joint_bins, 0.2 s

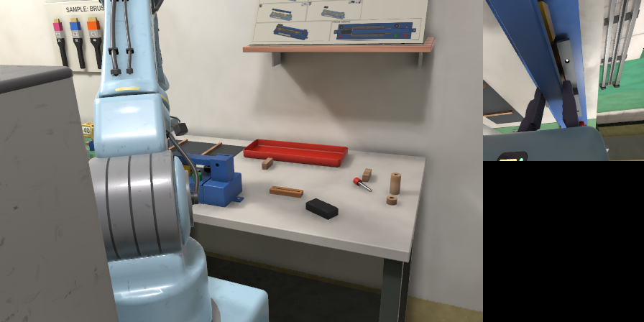R joints -34 47 1 88 -15 52 -68, 537 333 94, 1 0 -100, -100 -1 -1, 26. Torso joints 528. Base. Camera -285 -308 454, 84 42 -35, 43 -90 -5

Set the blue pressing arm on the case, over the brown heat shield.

128 128 128 128 128 128 128 146 128 128 128 128
